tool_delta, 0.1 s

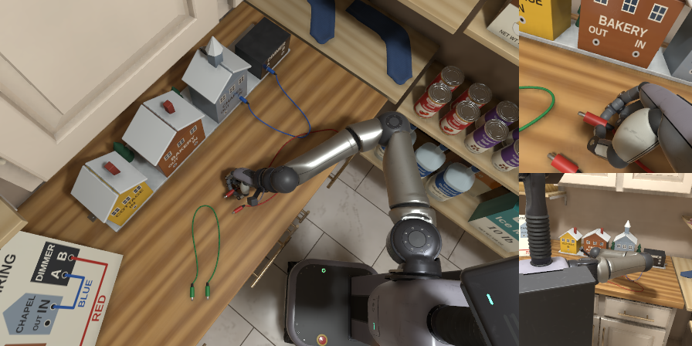R -36 965 269, -39 84 -37, -60 7 80, 2, tips 14 28 90, 16 48 92, 5 37 54, -8 35 49. Base. Camera 989, 4 95 32, 100 -5 0

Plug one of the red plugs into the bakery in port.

R506518486491506522498t500504499i500496498m500500500r500500500 B500500500
